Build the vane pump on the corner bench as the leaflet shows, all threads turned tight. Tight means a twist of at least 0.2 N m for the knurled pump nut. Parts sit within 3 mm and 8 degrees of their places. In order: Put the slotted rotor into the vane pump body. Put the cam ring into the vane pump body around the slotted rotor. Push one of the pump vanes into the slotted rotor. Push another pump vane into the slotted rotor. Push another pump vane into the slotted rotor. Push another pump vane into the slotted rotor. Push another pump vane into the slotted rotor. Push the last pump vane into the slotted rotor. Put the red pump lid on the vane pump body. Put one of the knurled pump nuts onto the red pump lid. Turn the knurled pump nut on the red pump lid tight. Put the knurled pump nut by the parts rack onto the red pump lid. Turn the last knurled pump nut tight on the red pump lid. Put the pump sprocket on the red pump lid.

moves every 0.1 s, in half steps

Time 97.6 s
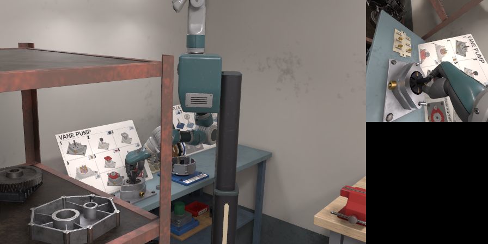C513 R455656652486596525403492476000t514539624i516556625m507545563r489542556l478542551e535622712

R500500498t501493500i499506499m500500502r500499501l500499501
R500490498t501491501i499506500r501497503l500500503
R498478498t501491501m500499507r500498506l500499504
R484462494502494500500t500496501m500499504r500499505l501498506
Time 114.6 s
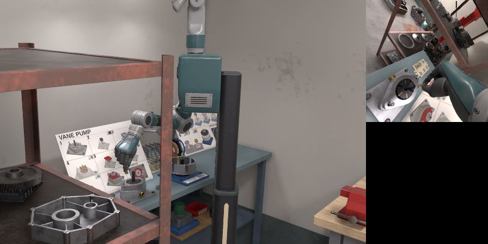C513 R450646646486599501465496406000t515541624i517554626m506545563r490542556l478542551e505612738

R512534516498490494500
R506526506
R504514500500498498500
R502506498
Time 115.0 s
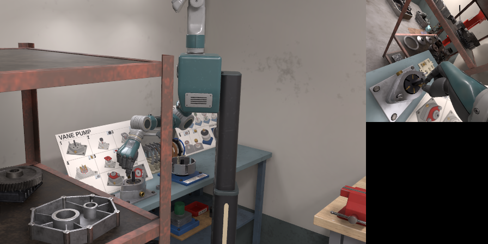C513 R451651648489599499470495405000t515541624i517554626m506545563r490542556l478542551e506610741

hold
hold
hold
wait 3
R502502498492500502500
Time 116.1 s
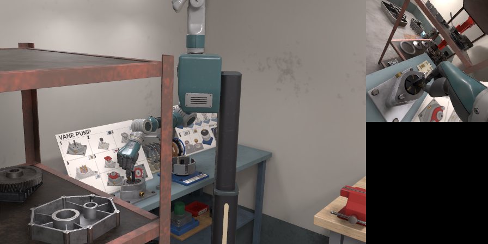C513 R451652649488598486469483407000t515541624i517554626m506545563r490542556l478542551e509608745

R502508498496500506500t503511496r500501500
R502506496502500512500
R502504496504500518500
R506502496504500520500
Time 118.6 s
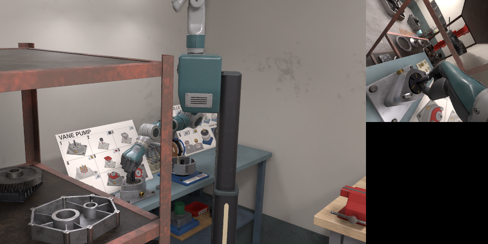C513 R452655648471595489472480406003t516535624i517561625m506545564r490542557l478540552e518609744

R492458474502510502500t500495500i499501500m500499504r500499507l501499503
R482452450506520502500t499500500i499499500m500499507l501500505
R469472422510530502500m500500505r500499505
R461500404512536502500t500502500m500500505r500500502l500500504
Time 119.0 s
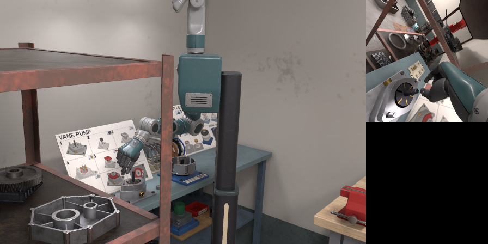C513 R448647640469595496460483410007t515530624i515562625m507543571r490541564l479539557e518618729

R467530400512538502500r500500502l500500502
R475548410512536502500t500501500e513534364
R485556428510532502500e501516402
R489552442508526504500
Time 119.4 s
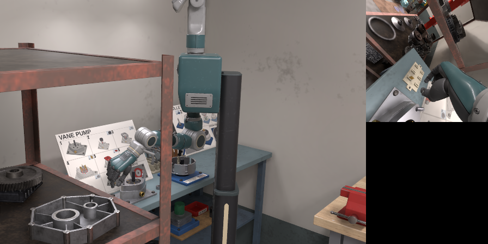C513 R442654624470595511440490421006t515532624i515562625m507543574r490541566l479539559e519627701

R492544456506520502500
R496536464504514500500
R500526476502510500500
R502514486502506502500
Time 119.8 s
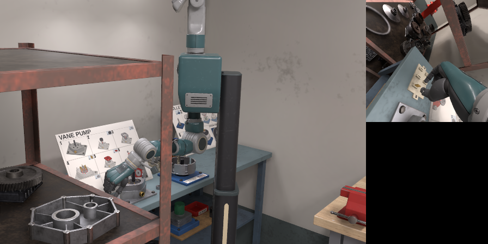C513 R440663615472594519429493430006t515532624i515562625m507543574r490541566l479539559e521627689

R500506494
hold
R500500500500500500500
hold
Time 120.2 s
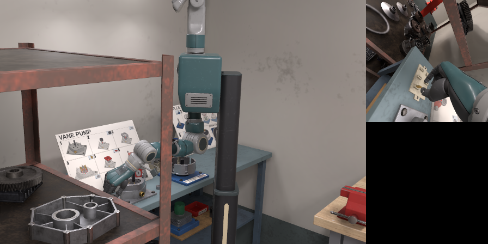C513 R440664615471594520428493431006t515532624i515562625m507543574r490541566l479539559e521627688

hold
R502506500
R500514500
R500520502
R500520502500502500500t500502500i500497500
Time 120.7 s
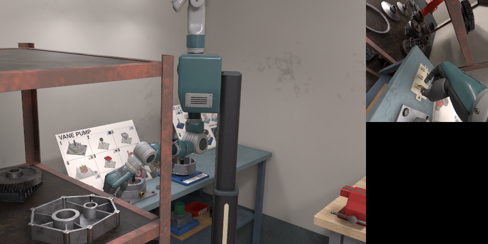C513 R440666615471594520428493431006t515532624i515562625m507543574r490541566l479539559e521627688

R500516500t500505500i501495500
R500508498i501495500
Rt500505500i501495500
Rt500504500i501495500
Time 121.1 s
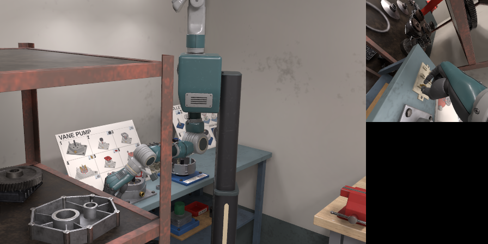C513 R440668615472594520427493432000t515537624i516557626m507543574r490541566l479539559e521627688

R502500500t499504500i500495500
Rt499504500i500495500
Rt500502499i500497499
Rt501506498i501493497m500500499r500500498l500500499
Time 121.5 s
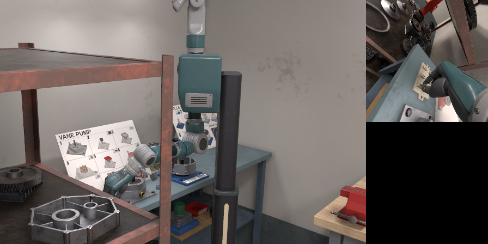C513 R440668615472594520427493432000t514538625i516553626m507543574r490541566l479539559e521627688

Rt502511496i502490496m500500497r500500497l501500497
Rt502514495i502492496
Ri501493497m500500497r500500497
Rt502512496i501493497m500500497r500500497l501501498
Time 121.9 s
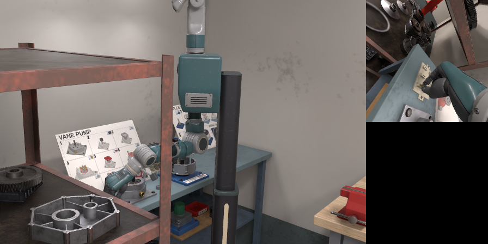C513 R440668615472594520427493432000t515538625i517550625m507543571r490541563l479539557e521627688

Ri501493497m500500497l501500498
R502488498i501493497m500500497r500500497l500500498
R504474500500498500500i501493497m500500497l500500498
R510456506500492496500
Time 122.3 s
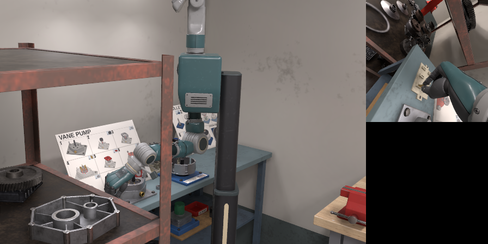C513 R440666615472594520428493431000t515538625i517550625m507544567r490540560l479539554e521627688

R516440518498486494500i501494497m500500497r500501497l500501498
R528424532496478490500
R540420546496470486500e469496582
R551426560494466484500i501494497m500501498r500501498l500501499e465490600
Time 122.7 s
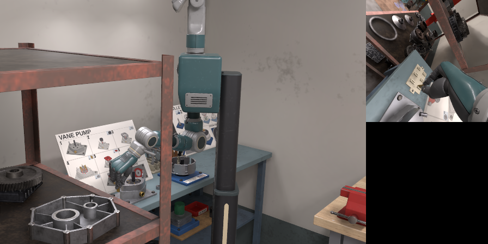C513 R446652621475596513439495421000t515537625i517550625m507544564r490541557l479540552e518627699

R555438570494466484500
R555460576494468484500
R551484574494470486500
R541510566496474488500
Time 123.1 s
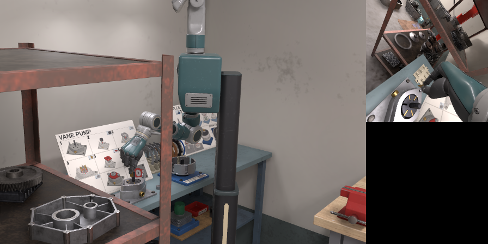C513 R457643636483598504458496409000t515537625i517550625m507545563r490542556l478541551e516622722

R526526554496478490500
R514534536496484492500
R508532522498490494500
R504524510498496496500
